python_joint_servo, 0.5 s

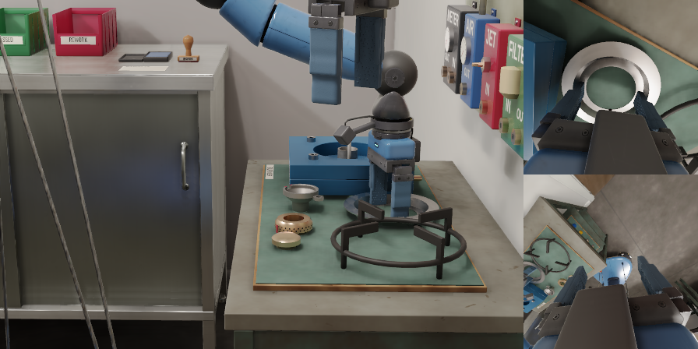R joints -12 43 68 0 -111 12, 650 -93 321, 0 0 -100, 0 -100 0, 94. L joints 23 26 43 0 -69 18, 515 403 25, 0 0 -100, 66 -75 0, 92. Torso joints 845. Base. Camera 1000 -901 475, -47 84 -28, 87 49 0
right.servo_j([-0.211, 0.744, 1.187, 0.000, -1.931, 0.211])
right.gripper.move(0.094)
left.servo_j([0.404, 0.446, 0.755, -0.004, -1.199, 0.317])
left.gripper.move(0.092)
torso.move(0.845)
base.move(0.000, 0.000, 0.000)

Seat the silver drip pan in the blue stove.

left.servo_j([0.405, 0.352, 1.120, -0.004, -1.470, 0.316])
left.gripper.move(0.094)
